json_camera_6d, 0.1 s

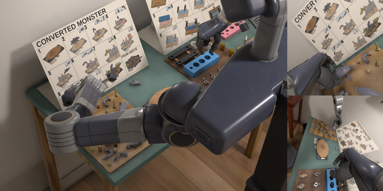R 235 -166 1755, -2 68 73, -98 14 -15, 8, tips 15 30 125, 15 62 125, 6 44 75, -10 40 66, -22 39 60. L -227 46 1690, -1 68 73, 66 56 -51, 23, tips 15 -20 124, 16 -73 125, 6 -43 74, -10 -40 66, -22 -39 60. Base. Camera 1345, 1 -68 -73
{"right": {"position": [0.235, -0.166, 1.755], "rotation": [0.200, 0.722, -0.662, -0.980, 0.135, -0.149], "gripper": 0.008, "thumb": [0.015, 0.030, 0.125], "index": [0.015, 0.062, 0.125], "middle": [0.006, 0.044, 0.075], "ring": [-0.010, 0.040, 0.066], "little": [-0.022, 0.039, 0.060]}, "left": {"position": [-0.227, 0.046, 1.690], "rotation": [0.751, -0.480, 0.453, 0.660, 0.555, -0.506], "gripper": 0.023, "thumb": [0.015, -0.020, 0.124], "index": [0.016, -0.073, 0.125], "middle": [0.006, -0.043, 0.074], "ring": [-0.010, -0.040, 0.066], "little": [-0.022, -0.039, 0.060]}, "base": [0.000, 0.000, 0.000]}

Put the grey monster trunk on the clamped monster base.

{"right": {"position": [0.235, -0.166, 1.755], "rotation": [0.200, 0.723, -0.662, -0.980, 0.136, -0.148], "gripper": 0.007, "thumb": [0.015, 0.030, 0.124], "index": [0.015, 0.063, 0.125], "middle": [0.006, 0.043, 0.074], "ring": [-0.010, 0.040, 0.066], "little": [-0.021, 0.039, 0.060]}, "left": {"position": [-0.228, 0.053, 1.697], "rotation": [0.750, -0.480, 0.454, 0.661, 0.555, -0.505], "gripper": 0.023, "thumb": [0.015, -0.020, 0.124], "index": [0.016, -0.073, 0.125], "middle": [0.006, -0.044, 0.075], "ring": [-0.010, -0.040, 0.067], "little": [-0.021, -0.038, 0.060]}, "base": [0.000, 0.000, 0.000]}
